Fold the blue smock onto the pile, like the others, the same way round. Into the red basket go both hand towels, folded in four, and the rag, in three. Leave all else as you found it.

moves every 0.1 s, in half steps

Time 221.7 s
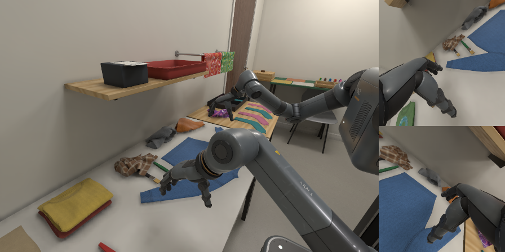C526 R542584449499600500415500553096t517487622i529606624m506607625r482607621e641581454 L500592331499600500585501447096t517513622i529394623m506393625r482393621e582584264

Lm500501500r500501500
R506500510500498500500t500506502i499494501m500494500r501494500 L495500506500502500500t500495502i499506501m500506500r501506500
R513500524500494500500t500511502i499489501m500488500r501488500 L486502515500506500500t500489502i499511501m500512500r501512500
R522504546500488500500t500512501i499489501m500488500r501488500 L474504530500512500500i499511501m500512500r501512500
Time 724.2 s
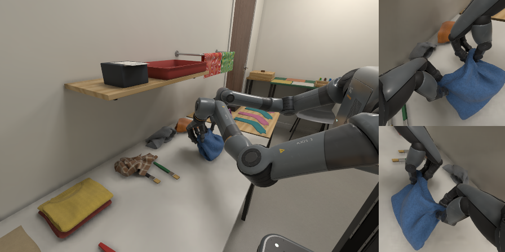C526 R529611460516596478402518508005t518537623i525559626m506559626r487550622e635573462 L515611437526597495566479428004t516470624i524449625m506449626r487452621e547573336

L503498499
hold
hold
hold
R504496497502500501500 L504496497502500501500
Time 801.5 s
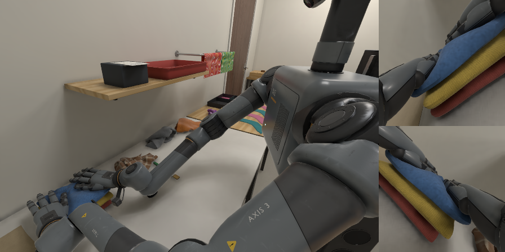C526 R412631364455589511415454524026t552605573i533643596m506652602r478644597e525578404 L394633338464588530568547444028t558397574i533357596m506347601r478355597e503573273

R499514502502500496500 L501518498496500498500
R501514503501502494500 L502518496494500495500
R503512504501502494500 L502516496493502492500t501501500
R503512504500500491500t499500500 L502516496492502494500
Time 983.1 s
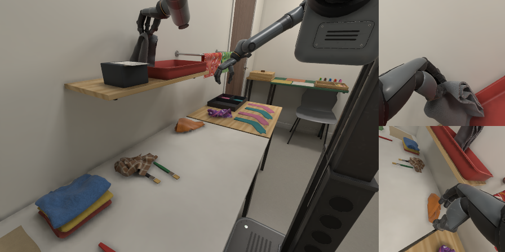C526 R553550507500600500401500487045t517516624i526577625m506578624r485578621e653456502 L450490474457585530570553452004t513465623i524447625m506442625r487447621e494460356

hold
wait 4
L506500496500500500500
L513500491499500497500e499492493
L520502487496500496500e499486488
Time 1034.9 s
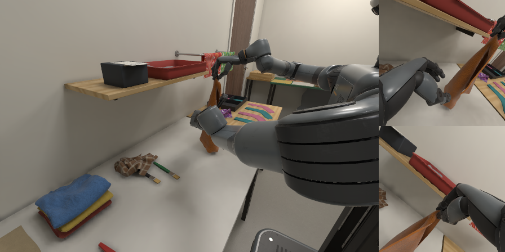C526 R533536458460590518418456537000t515538624i524551625m506553625r487548621e646532489 L522576414549557565580500440043t517483624i526423624m506423625r485422621e536526284

hold
hold
hold
hold
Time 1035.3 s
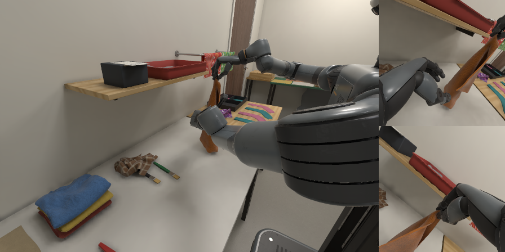C526 R533536458460590518418456537000t515538624i524551625m506553625r487548621e646532489 L522576414549557565580500439043t517483624i526423624m506423625r485422621e536526284

hold
hold
hold
hold
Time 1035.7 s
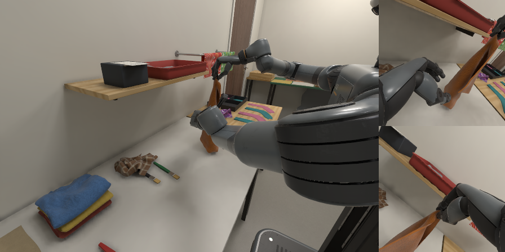C526 R533536458460590518418456537000t515538624i524551625m506553625r487548621e646532489 L522576414549557565580500439043t517483624i526423624m506423625r485422621e536526284

hold
hold
hold
hold
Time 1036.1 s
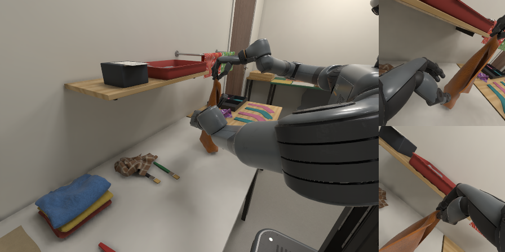C526 R533536458460590518418456537000t515538624i524551625m506553625r487548621e646532489 L522576414549557565580500439043t517483624i526423624m506423625r485422621e536526284

hold
hold
hold
hold
hold
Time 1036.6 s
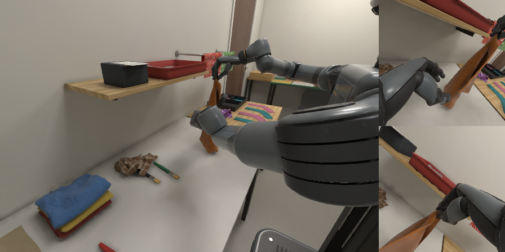C526 R533536458460590518418456537000t515538624i524551625m506553625r487548621e646532489 L522576414549557565580500439043t517483624i526423624m506423625r485422621e536526284

hold
hold
hold
hold
hold
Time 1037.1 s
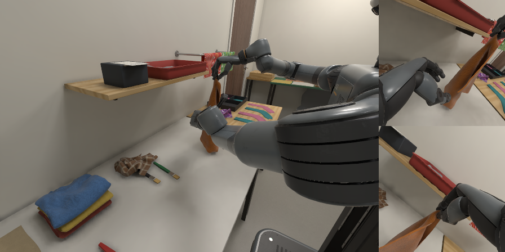C526 R533536458460590518418456537000t515538624i524551625m506553625r487548621e646532489 L522576414549557565580500439043t517483624i526423624m506423625r485422621e536526284

hold
hold
hold
hold
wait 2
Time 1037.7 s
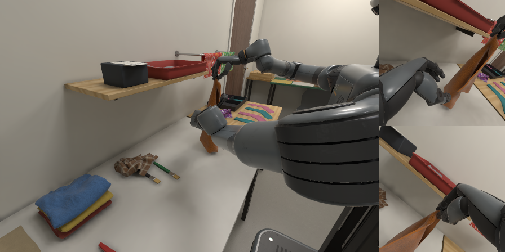C526 R533536458460590518418456537000t515538624i524551625m506553625r487548621e646532489 L522576414549557565580500439043t517483624i526423624m506423625r485422621e536526284

hold
hold
hold
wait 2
L502500501t500499500m500501500r500501500
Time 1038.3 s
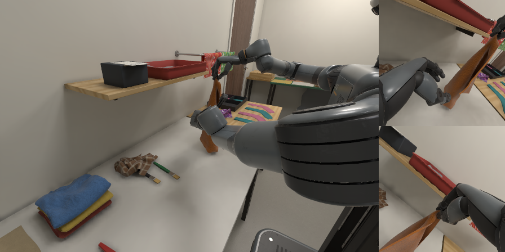C526 R533536458460590518418456537000t515538624i524551625m506553625r487548621e646532489 L522576414549557565580500439043t517483624i526423624m506423625r485422621e536526284

L506502505501500498500t500497499i500501500r500503500
L513504511504498497500t500490499i500504500m500503499r500503500
L520508519504496497500t500499500i500501500m500501499
L524514523504494496500t500493499i500504500m500503499
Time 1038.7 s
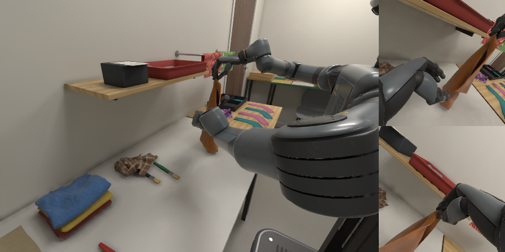C526 R533536458460590518418456537000t515538624i524551625m506553625r487548621e646532489 L524577416549556567580500441035t517477623i526426624m506425624r485425621e536531284

L525514526506494496500t500504500i500501500m500501500
L523514525506494496500
L524514528506494496500
L523516529506494496500i500499500
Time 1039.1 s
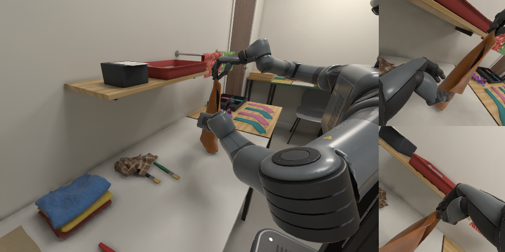C526 R533536458460590518418456537000t515538624i524551625m506553625r487548621e646532489 L530580422548551571583500444037t517480623i526427624m506426624r485425621e536544286

L522516528507494495500
L522516528506496496500
L520518528
L519518529
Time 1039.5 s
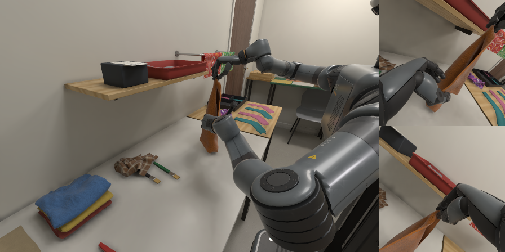C526 R533536458460590518418456537000t515538624i524551625m506553625r487548621e646532489 L534583429547547575584500447038t517481623i526426624m506426624r485425621e537555291

L519518529
L518518527e498524526
L516514521e500520522
L512510517e501516516
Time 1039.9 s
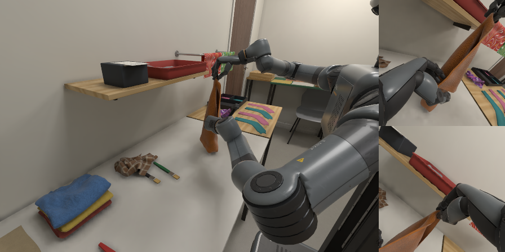C526 R533536458460590518418456537000t515538624i524551625m506553625r487548621e646532489 L538587435547547574584500446038t517481623i526426624m506426624r485425621e537561296

Le500508509
hold
hold
hold
L502500501
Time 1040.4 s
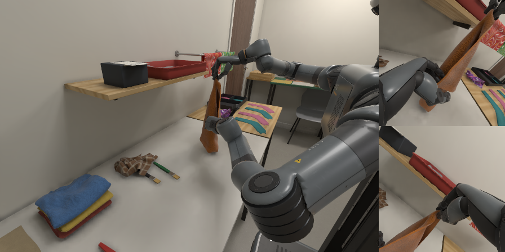C526 R533536458460590518418456537000t515538624i524551625m506553625r487548621e646532489 L538588436547547575584500447038t517481623i526426624m506426624r485425621e537562297

hold
Lt500496500i500504500m500504500r500505500
hold
Li500504500m500504500r500505500
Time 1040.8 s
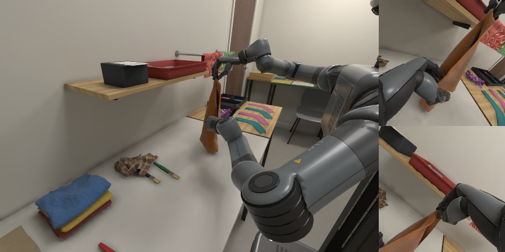C526 R533536458460590518418456537000t515538624i524551625m506553625r487548621e646532489 L538588436547547574584500447032t517478623i526429624m506429624r485429621e537562297

Lt500497500i500504500m500504500r500505500
Li500504500m500504500r500505500
Lt500497500i500504500m500504500r500505500
Lt500497500i500504500m500504500r500505500
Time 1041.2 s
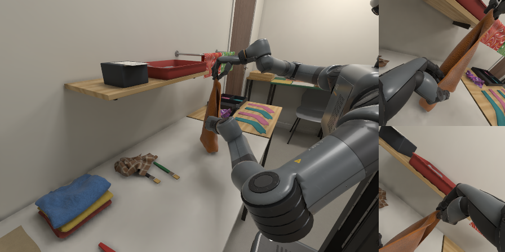C526 R533536458460590518418456537000t515538624i524551625m506553625r487548621e646532489 L538588436547547574584500446025t517475623i525433624m506434624r486435621e537562297

Lt500497500i500504500m500504500r500505500
Lt500497500i500504500m500504500r500506500
Lt500497500i500504500m500504500r500506500
Lt500496500i500504500m500504500r501506500
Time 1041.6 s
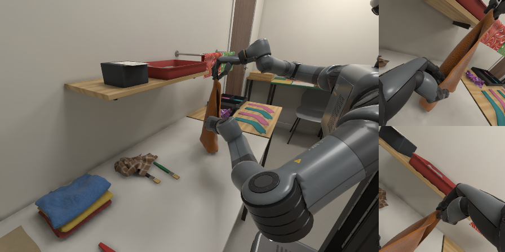C526 R533536458460590518418456537000t515538624i524551625m506553625r487548621e646532489 L538588436547547574584500446017t517472623i525438625m506439624r486441621e537562297

Li500505500m500505500r501506500
Lt500496500i500505500m500505500r501506500
Lt499496500i500505500m500505500r501506500
Lt499496500i500505500m500505500r501506499
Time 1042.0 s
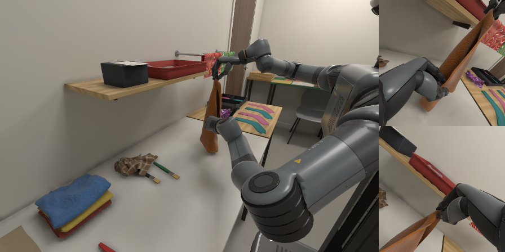C526 R533536458460590518418456537000t515538624i524551625m506553625r487548621e646532489 L538588436547547574584500446007t517467623i524444625m506444624r487449621e537562297

Lt500496500i500505500m500505500
Lt500496500i499505500m500505500
Lt500496500i499506499m500505500
Lt500495500m500504500
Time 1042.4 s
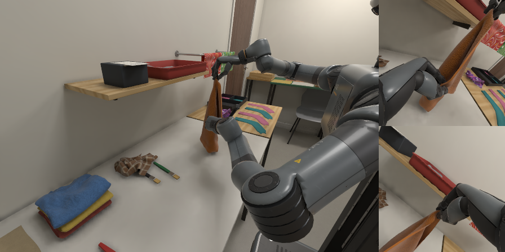C526 R533536458460590518418456537000t515538624i524551625m506553625r487548621e646532489 L538588436547547574584500446000t517465624i524448625m506450625r487453621e537562297

Lt500493500
Lt502482494i499511496m500505497
Lt504467485i498521491m500511494
Lt507456475i498528485m500515491
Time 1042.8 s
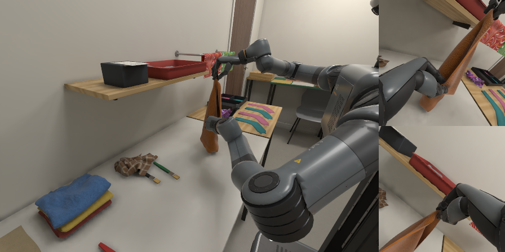C526 R533536458460590518418456537000t515538624i524551625m506553625r487548621e646532489 L538588436547547574584500446000t516464624i524449625m506451625r487453621e537562297

hold
hold
Lt507458476
hold
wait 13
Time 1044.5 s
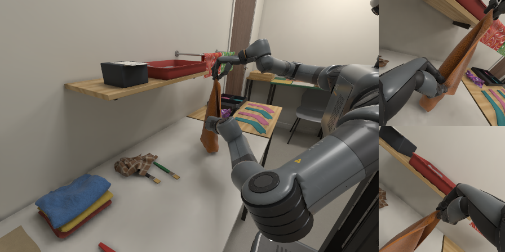C526 R533536458460590518418456537000t515538624i524551625m506553625r487548621e646532489 L538588436547547574584500446000t516462624i524449625m506452625r487453621e537562297

R504498502 L498494495498500504500
R507496504498498499500 L494486490494500508500
R511494505499498497500 L491478487491498513500
R513494509499498497500 L489474486488498516500
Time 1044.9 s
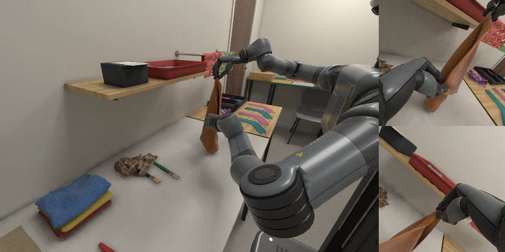C526 R535535459461590517417457536000t515538624i524551625m506553625r487548621e648531489 L537585433543554573585504447000t516462624i524449625m506452625r487453621e535557296

R515494510499498497500 L488470483487500518500
R515494510499498497500e525484503 L488468483487500518500
R515496510499498497500 L490470484487498518500
R515496510499498497500 L489470486486498520500e487440498
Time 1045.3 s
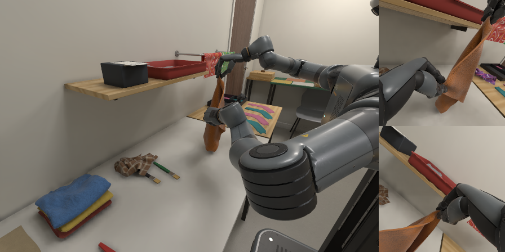C526 R538534461462591516416459535000t515538624i524551625m506553625r487548621e652528489 L534579430534566567584510447000t516462624i524449625m506452625r487453621e532546295

R515496510497498496500 L489468486486500520500e490442502
R517496511497498496500 L489468486487500518500e495450497
R518498509499496497500 L491470487487500518500
R516498508499496497500 L491468487487500518500
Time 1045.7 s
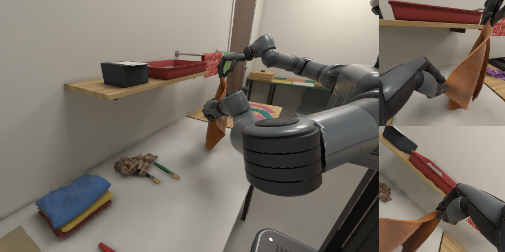C526 R541533463464592514414461534000t515538624i524551625m506553625r487548621e658526489 L531573427524577560583516446000t516462624i524449625m506452625r487453621e531535295

R516498508500498496500 L493468488487498518500
R516498508498498495500 L493468488487498518500
R516498508 L492468489485502517500
R516500508499498497500 L492468489485504517500
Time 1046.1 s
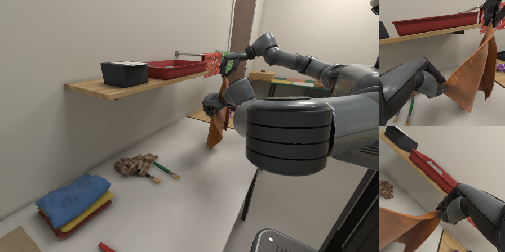C526 R545533465466593513413464533000t515538624i524551625m506553625r487548621e662524489 L529566424513585552580522444000t516462624i524449625m506452625r487453621e530527295

R517502506500496496500 L494468490485504517500
R517502506501496494500 L494466490485502517500
R517504506503498495500 L494466490485502517500
R515506505503498495500 L494466490483504516500
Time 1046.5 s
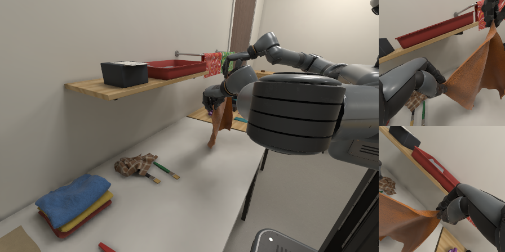C526 R549534467469594513411467530000t515538624i524551625m506553625r487548621e667522488 L527559421503591541576525440000t516462624i524449625m506452625r487453621e531520296

R516508503501498494500 L494466490483504516500e504462506
R516510503503498495500 L493464492486504515500
R514512503502498496500 L493464492486504515500
R512512504500498496500 L493466492483504516500
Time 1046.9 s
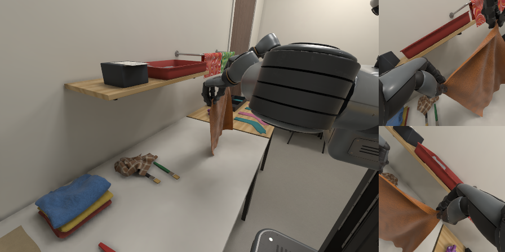C526 R552537467472595514409470529000t515538624i524551625m506553625r487548621e670520487 L526552419493595531571526435000t516462624i524449625m506452625r487453621e532513297

R512512504500498496500 L495466493483504516500
R514512503503498495500 L495464493485504517500
R514512503503498495500 L495464493485504517500
R513512502502498496500 L495466493486504515500
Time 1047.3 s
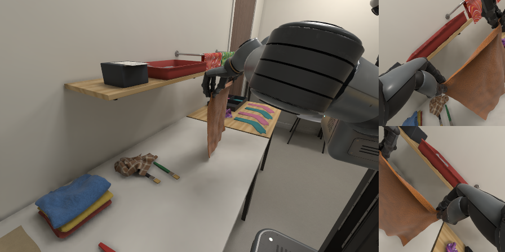C526 R554539467475596514408472527000t515538624i524552625m506553625r487548621e673519486 L524544417482596520566527430000t516461624i524448625m506452625r487453621e532508299

R510510503 L495472493488502512500
R508506506502500496500 L495480493491502509500
R505504507 L496490496495500506500
hold
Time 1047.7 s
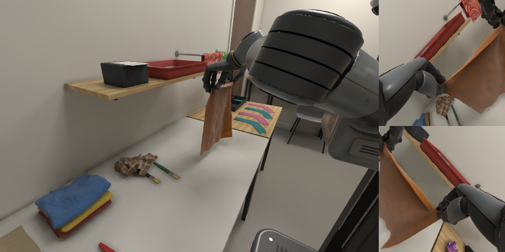C526 R556541467477596514407474526000t515538624i524552625m506553625r487548621e674518486 L524541417476596515563527427000t516461624i524448625m506452625r487453621e532505301

L494500495
R502500505
hold
hold
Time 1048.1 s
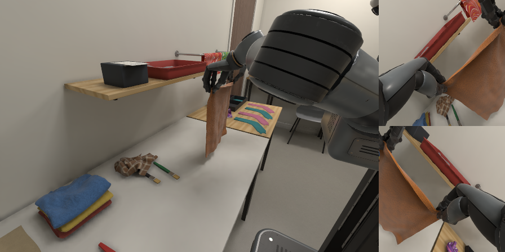C526 R555541467477596514407474526000t515538624i524552625m506553625r487548621e674518486 L524541417476596515563527427000t516461624i524448625m506452625r487453621e532505301

hold
hold
hold
hold
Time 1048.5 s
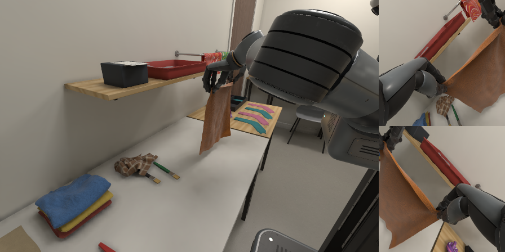C526 R555541467477596514407474526000t515538624i524552625m506553625r487548621e674518486 L524541417476596515563527427000t516461624i524448625m506452625r487453621e532505301

hold
hold
hold
hold
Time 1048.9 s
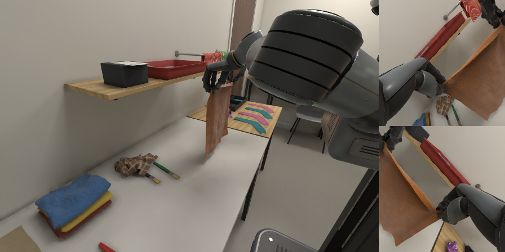C526 R555541467477596514407474526000t515538624i524552625m506553625r487548621e674518486 L524541417476596515563527427000t516461624i524448625m506452625r487453621e532505301

hold
hold
hold
hold
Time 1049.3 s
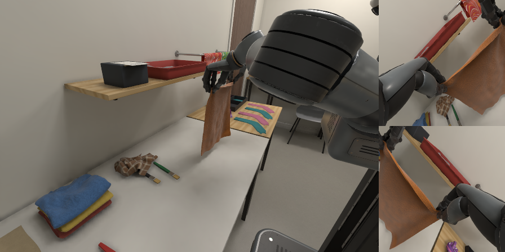C526 R555541467477596514407474526000t515538624i524552625m506553625r487548621e674518486 L524541417476596515563527427000t516461624i524448625m506452625r487453621e532505301

hold
hold
hold
hold
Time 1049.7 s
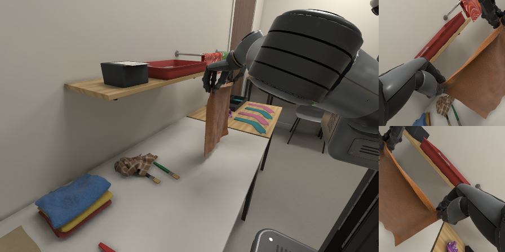C526 R555541467477596514407474526000t515538624i524552625m506553625r487548621e674518486 L524541417476596515563527427000t516461624i524448625m506452625r487453621e532505301

hold
hold
hold
hold
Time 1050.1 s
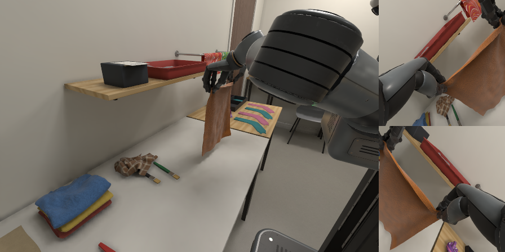C526 R555541467477596514407474526000t515538624i524552625m506553625r487548621e674518486 L524541417476596515563527427000t516461624i524448625m506452625r487453621e532505301

hold
hold
hold
hold
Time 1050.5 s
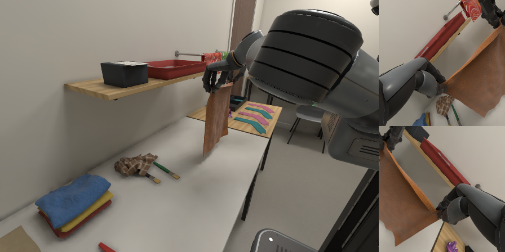C526 R555541467477596514407474526000t515538624i524552625m506553625r487548621e674518486 L524541417476596515563527427000t516461624i524448625m506452625r487453621e532505301

hold
hold
hold
hold
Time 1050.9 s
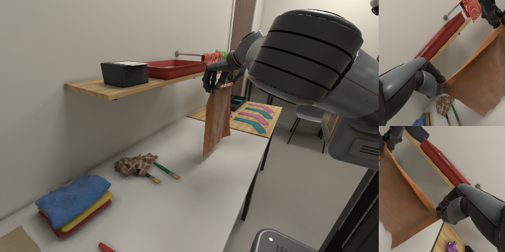C526 R555541467477596514407474526000t515538624i524552625m506553625r487548621e674518486 L524541417476596515563527427000t516461624i524448625m506452625r487453621e532505301

hold
hold
hold
hold
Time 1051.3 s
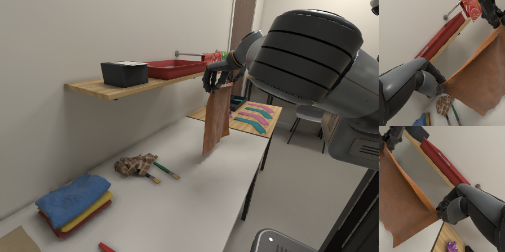C526 R555541467477596514407474526000t515538624i524552625m506553625r487548621e674518486 L524541417476596515563527427000t516461624i524448625m506452625r487453621e532505301

hold
hold
hold
R500512504501502498500 L496514498499498497500
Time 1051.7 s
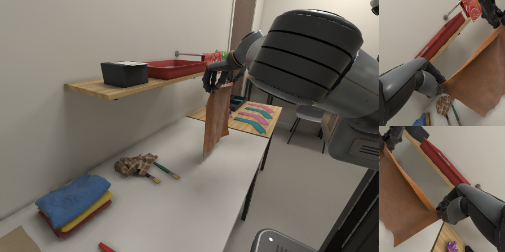C526 R555541467477596514407474526000t515538624i524552625m506553625r487548621e674518486 L524541417477596515563527427000t516461624i524448625m506452625r487453621e532505301

R499526502499502497500 L497528501497498496500
R498544499496504494500 L496544504496496494500e494508513
R494554499495506493500 L494554508497494492500
R483552507495504493500 L484552514497496492500
